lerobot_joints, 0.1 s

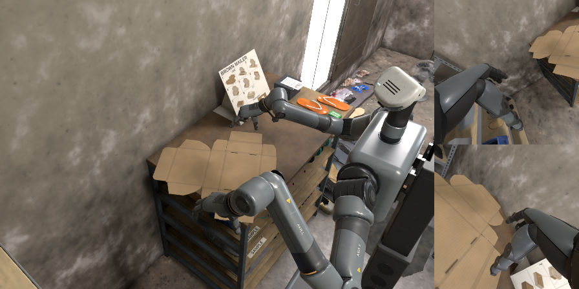R joints 28 28 -25 105 27 -67 4, 651 -117 147, 25 -3 -97, 81 56 19, 71, tips 17 -13 122, 29 105 124, 6 44 75, -13 40 67. L joints -34 66 75 127 94 -96 10, 331 508 385, 0 0 -100, -100 0 0, 96, tips 17 13 122, 29 -106 123, 6 -107 125, -18 -107 121. Torso joints 717. Base. Camera -35 1011 1249, 44 -59 -68, -80 -59 0
{"right_j1.pos": 28.2, "right_j2.pos": 27.6, "right_j3.pos": -25.2, "right_j4.pos": 105.0, "right_j5.pos": 27.1, "right_j6.pos": -67.4, "right_j7.pos": 3.8, "right_grip.pos": 74, "right_thumb_x.pos": 16.9, "right_thumb_y.pos": -13.0, "right_thumb_z.pos": 121.9, "right_index_x.pos": 29.0, "right_index_y.pos": 104.9, "right_index_z.pos": 123.5, "right_middle_x.pos": 5.6, "right_middle_y.pos": 44.1, "right_middle_z.pos": 74.9, "right_ring_x.pos": -13.1, "right_ring_y.pos": 40.3, "right_ring_z.pos": 67.0, "left_j1.pos": -33.9, "left_j2.pos": 66.4, "left_j3.pos": 75.2, "left_j4.pos": 127.4, "left_j5.pos": 93.9, "left_j6.pos": -96.5, "left_j7.pos": 9.6, "left_grip.pos": 100, "left_thumb_x.pos": 16.9, "left_thumb_y.pos": 12.7, "left_thumb_z.pos": 121.9, "left_index_x.pos": 29.1, "left_index_y.pos": -106.0, "left_index_z.pos": 123.5, "left_middle_x.pos": 5.6, "left_middle_y.pos": -107.0, "left_middle_z.pos": 124.6, "left_ring_x.pos": -18.0, "left_ring_y.pos": -107.0, "left_ring_z.pos": 121.0, "t1.pos": 717.0, "forward.pos": 0.0, "left.pos": 0.0, "turn_left.pos": 0.0}

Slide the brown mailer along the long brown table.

{"right_j1.pos": 26.5, "right_j2.pos": 27.3, "right_j3.pos": -23.5, "right_j4.pos": 104.0, "right_j5.pos": 30.7, "right_j6.pos": -73.3, "right_j7.pos": 6.9, "right_grip.pos": 74, "right_thumb_x.pos": 16.8, "right_thumb_y.pos": -12.7, "right_thumb_z.pos": 121.9, "right_index_x.pos": 29.1, "right_index_y.pos": 105.0, "right_index_z.pos": 123.5, "right_middle_x.pos": 5.6, "right_middle_y.pos": 43.9, "right_middle_z.pos": 75.5, "right_ring_x.pos": -13.0, "right_ring_y.pos": 40.0, "right_ring_z.pos": 67.3, "left_j1.pos": -33.9, "left_j2.pos": 66.5, "left_j3.pos": 75.2, "left_j4.pos": 127.3, "left_j5.pos": 93.9, "left_j6.pos": -96.5, "left_j7.pos": 9.6, "left_grip.pos": 100, "left_thumb_x.pos": 16.9, "left_thumb_y.pos": 12.7, "left_thumb_z.pos": 121.9, "left_index_x.pos": 29.1, "left_index_y.pos": -106.0, "left_index_z.pos": 123.5, "left_middle_x.pos": 5.6, "left_middle_y.pos": -107.0, "left_middle_z.pos": 124.6, "left_ring_x.pos": -18.0, "left_ring_y.pos": -107.0, "left_ring_z.pos": 121.0, "t1.pos": 716.6, "forward.pos": -0.1, "left.pos": 0.0, "turn_left.pos": 0.0}
